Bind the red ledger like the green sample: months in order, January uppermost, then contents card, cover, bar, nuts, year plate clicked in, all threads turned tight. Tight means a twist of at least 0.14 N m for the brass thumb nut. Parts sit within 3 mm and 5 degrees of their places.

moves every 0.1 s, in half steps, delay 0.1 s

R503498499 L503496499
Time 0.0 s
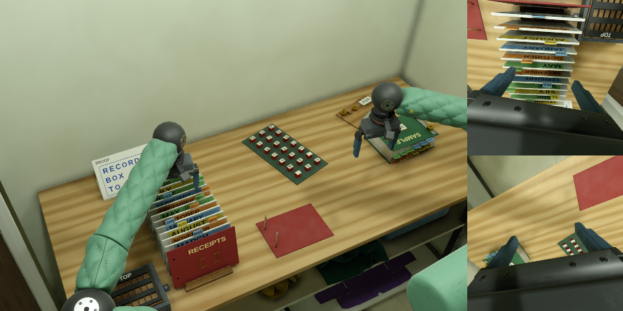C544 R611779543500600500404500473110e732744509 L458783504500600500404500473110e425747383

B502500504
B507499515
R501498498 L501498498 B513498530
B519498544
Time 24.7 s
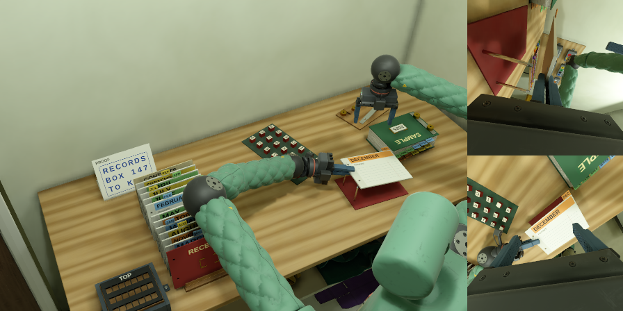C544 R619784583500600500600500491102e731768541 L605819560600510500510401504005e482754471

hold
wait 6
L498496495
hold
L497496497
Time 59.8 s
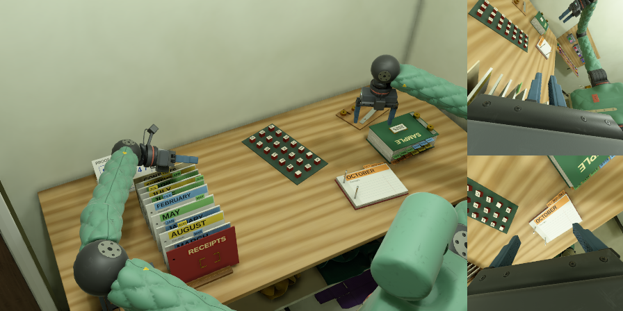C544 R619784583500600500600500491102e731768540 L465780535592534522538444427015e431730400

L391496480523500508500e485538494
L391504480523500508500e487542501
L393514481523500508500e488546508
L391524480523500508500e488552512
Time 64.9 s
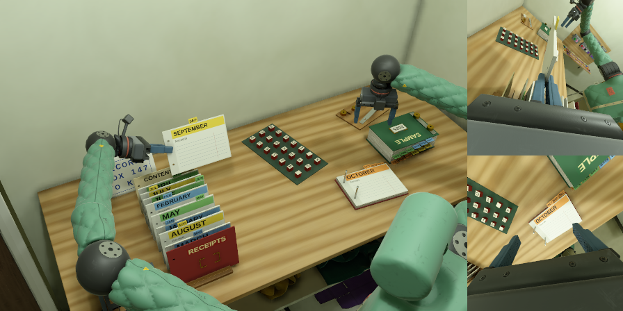C544 R619784583500600500600500491102e731768540 L458776543591533526540455420005e432733405

L613510509478500491500e518494538
L609514509480500491500e521492542
L610518508479500493500
L612522508477502492500
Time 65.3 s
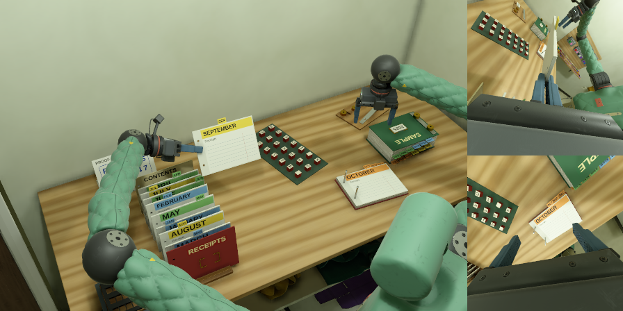C544 R619784583500600500600500491102e731768540 L481779545592532521537440429005e436729410

L609524509478502491500e525508554
L607528509478500491500e526508557
L605530510480500491500e526512557
L605530508480500491500e527516559
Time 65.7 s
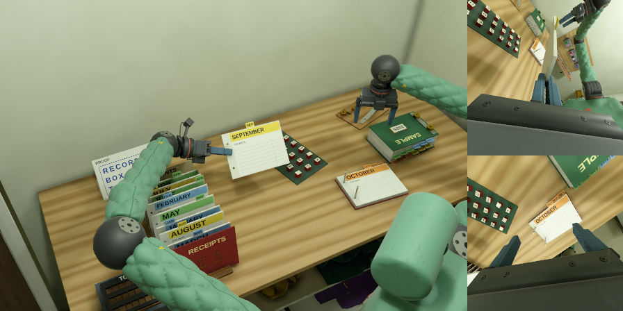C544 R619784583500600500600500491102e731768540 L504786548594529515532427440005e440729419

L603532507480500491500e530520563
L605534508480500491500
L605536510479500493500
L600534510480500491500e536526568
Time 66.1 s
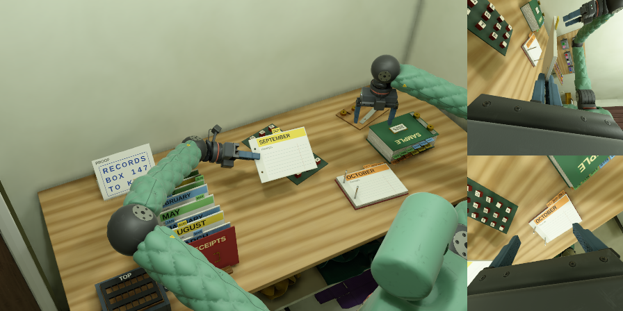C544 R619784583500600500600500491102e731768541 L526794551596526511528417452005e446731429

L605534508480502491500
L603534509480500491500
L607536509478500491500e545536569
L603534509480500491500
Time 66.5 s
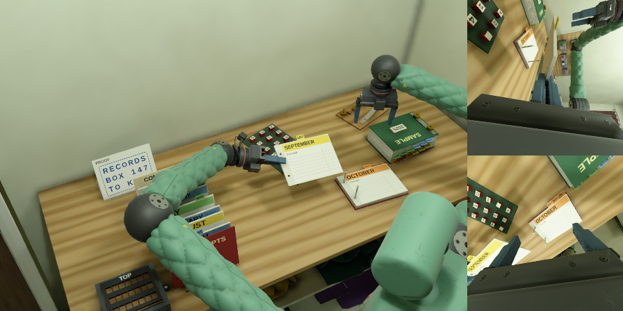C544 R619784583500600500600500491102e731768541 L549802553597522506523409466005e454735442

L605534508479500493500
L605534510479500493500
L605532510480500491500e555546569
L605534510480500491500e560546569
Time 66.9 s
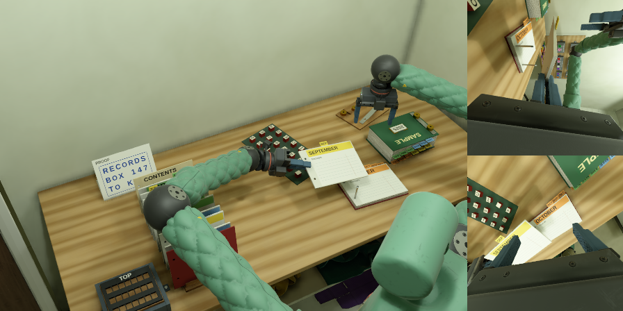C544 R619784583500600500600500491102e731768541 L571810556598518503518404480005e463742454

L605532510480500491500e563546566
L601532508480500491500
L598530509480500491500
L582524507483500493500
